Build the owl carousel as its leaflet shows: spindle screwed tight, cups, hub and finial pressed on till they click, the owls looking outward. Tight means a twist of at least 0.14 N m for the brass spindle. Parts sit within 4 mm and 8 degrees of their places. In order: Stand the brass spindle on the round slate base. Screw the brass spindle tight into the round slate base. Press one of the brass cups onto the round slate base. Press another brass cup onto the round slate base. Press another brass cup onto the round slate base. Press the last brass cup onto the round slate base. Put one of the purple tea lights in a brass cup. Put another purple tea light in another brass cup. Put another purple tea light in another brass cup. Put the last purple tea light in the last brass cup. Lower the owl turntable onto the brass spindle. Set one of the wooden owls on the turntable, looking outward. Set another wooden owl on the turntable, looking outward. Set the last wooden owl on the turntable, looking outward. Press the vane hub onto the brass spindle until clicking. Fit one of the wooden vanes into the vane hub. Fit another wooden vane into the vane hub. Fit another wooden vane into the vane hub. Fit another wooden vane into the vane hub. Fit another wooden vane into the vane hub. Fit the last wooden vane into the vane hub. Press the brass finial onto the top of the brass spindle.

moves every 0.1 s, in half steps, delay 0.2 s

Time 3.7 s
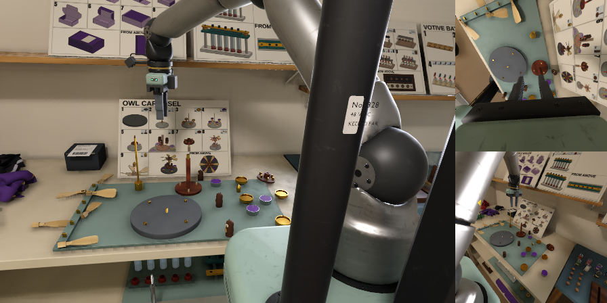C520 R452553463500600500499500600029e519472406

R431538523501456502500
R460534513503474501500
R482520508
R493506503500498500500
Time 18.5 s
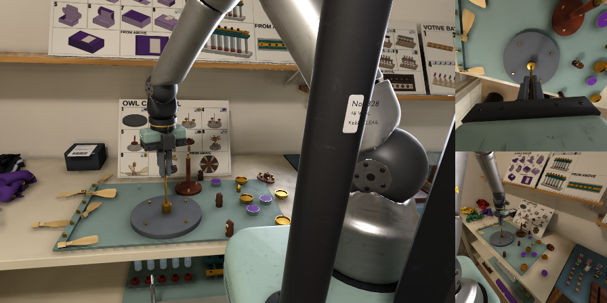C520 R463583429500600500591500541005e513462387

R501500502500612500500
R500500500500612500500
R500500500500612500500
R501500502500612500500
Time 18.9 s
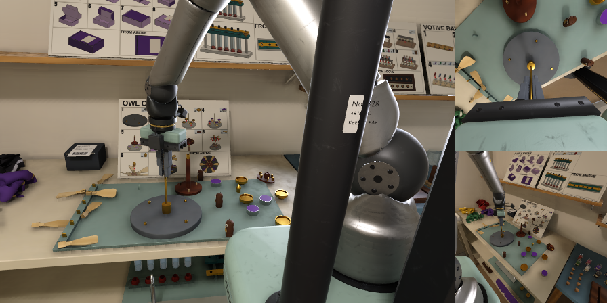C520 R463584429500600500590500457005e508463381

R501498502500612500500
R501498502500612500500
R500498500500604500500e473512466
R500498500500564500500
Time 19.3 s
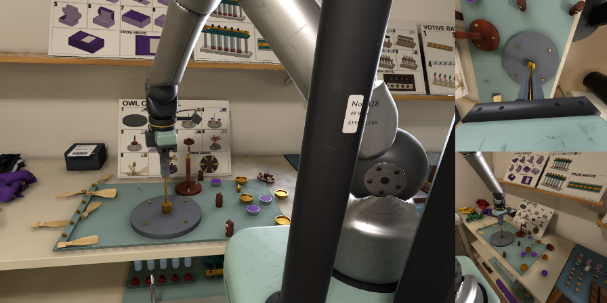C520 R463584429500600500526500404005e503464375

hold
R501498502500502500500
hold
hold
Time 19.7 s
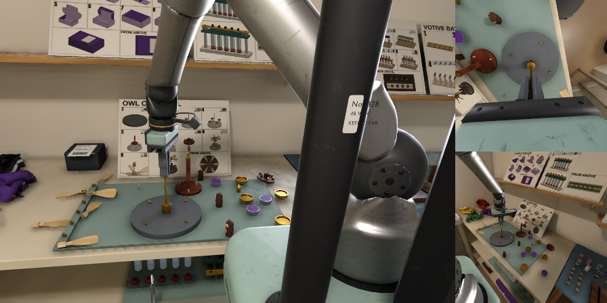C520 R463584429500600500487500401005e499466370

hold
R500498500500500500514
R500498500500500500508
hold
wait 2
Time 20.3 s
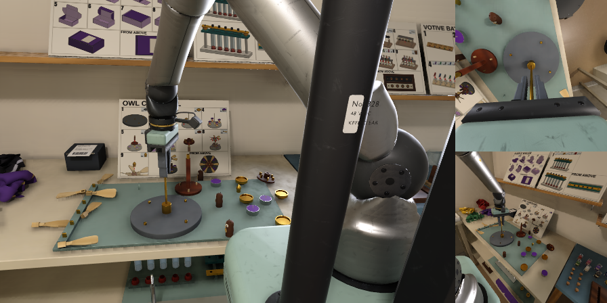C520 R463583429500600500487500401013e499466370

hold
R500502500500452500500
R500502500500404500500
R501500502500388500500
R500498500500388500500
R500498500500388500500
